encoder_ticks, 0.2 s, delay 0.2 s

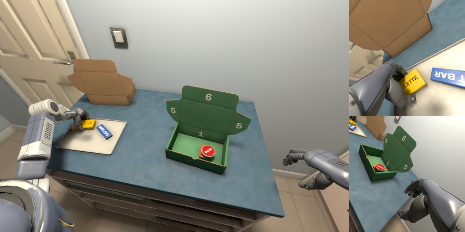R joints 89 35 -51 125 69 -96 -22, 380 -296 1027, 18 10 -98, 87 45 21, 49, tips 15 15 124, 21 79 125, 4 79 126, -12 79 122, -28 81 109. L joints 68 53 -45 57 46 -63 -19, 524 585 880, -1 0 -100, -97 -24 1, 50, tips 16 -13 125, 21 -78 125, 4 -77 125, -12 -77 122, -28 -75 109. Torso joints 601. Base. Head 12 45. Camera 112 18 1465, 69 15 -71, 21 -98 0
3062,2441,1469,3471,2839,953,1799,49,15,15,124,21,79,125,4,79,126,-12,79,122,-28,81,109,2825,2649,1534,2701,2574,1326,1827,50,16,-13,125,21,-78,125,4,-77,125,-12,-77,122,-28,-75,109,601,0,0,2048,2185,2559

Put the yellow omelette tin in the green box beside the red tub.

3061,2444,1471,3471,2841,953,1801,49,15,15,124,21,79,125,4,79,125,-12,80,122,-28,81,109,2837,2702,1533,2757,2593,1248,1869,35,14,-36,121,20,-66,124,4,-70,124,-12,-74,122,-28,-73,109,600,0,0,2048,2186,2558
